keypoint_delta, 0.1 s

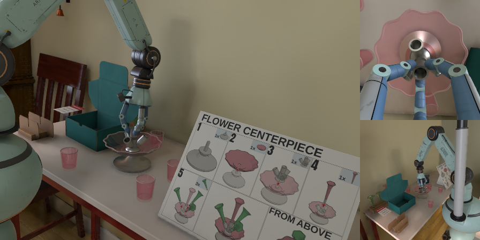R -121 397 1048, -9 99 -14, -43 9 90, 18, tips 0 -16 146, 15 9 146, -15 9 146. Base. Camera 1306, 3 31 95, 100 -9 0

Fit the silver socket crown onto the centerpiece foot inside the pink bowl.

R499500499495501512506499489t500498500i501501500m499501500 B500500500
